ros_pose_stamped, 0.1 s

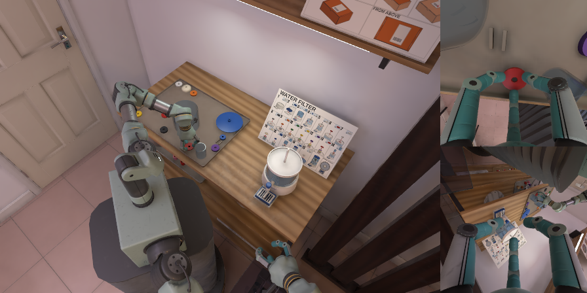R 355 -249 299, -1 77 -64, -1 64 77, 40, tips 0 -28 147, 24 14 147, -24 14 147. L 262 468 30, 0 0 -100, 93 -36 0, 33, tips 0 25 146, 22 -12 147, -21 -11 147. Base. Camera 123 -452 1268, 19 56 -81, 94 -35 -2
right_pose: {position: {x: 0.3547, y: -0.2487, z: 0.2988}, orientation: {x: 0.005, y: -0.907, z: -0.422, w: 0.004}}
right_gripper: {position: 0.0402}
right_thumb: {thumb_x: 0.0000, thumb_y: -0.0283, thumb_z: 0.1466}
right_index: {index_x: 0.0244, index_y: 0.0137, index_z: 0.1468}
right_middle: {middle_x: -0.0241, middle_y: 0.0141, middle_z: 0.1468}
left_pose: {position: {x: 0.2623, y: 0.4684, z: 0.0303}, orientation: {x: 0.823, y: 0.568, z: 0.000, w: 0.001}}
left_gripper: {position: 0.0333}
left_thumb: {thumb_x: 0.0000, thumb_y: 0.0251, thumb_z: 0.1464}
left_index: {index_x: 0.0216, index_y: -0.0123, index_z: 0.1467}
left_middle: {middle_x: -0.0210, middle_y: -0.0114, middle_z: 0.1465}
base: {forward: 0.0000, left: 0.0000, turn_left: 0.000}

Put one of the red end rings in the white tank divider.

right_pose: {position: {x: 0.3543, y: -0.2488, z: 0.2990}, orientation: {x: 0.005, y: -0.906, z: -0.423, w: 0.003}}
right_thumb: {thumb_x: 0.0000, thumb_y: -0.0290, thumb_z: 0.1474}
right_index: {index_x: 0.0244, index_y: 0.0136, index_z: 0.1468}
right_middle: {middle_x: -0.0247, middle_y: 0.0137, middle_z: 0.1469}
left_pose: {position: {x: 0.2682, y: 0.4632, z: 0.0869}, orientation: {x: 0.823, y: 0.568, z: 0.000, w: 0.001}}
left_gripper: {position: 0.0184}
left_thumb: {thumb_x: 0.0000, thumb_y: 0.0160, thumb_z: 0.1427}
left_index: {index_x: 0.0100, index_y: -0.0054, index_z: 0.1411}
left_middle: {middle_x: -0.0097, middle_y: -0.0049, middle_z: 0.1408}
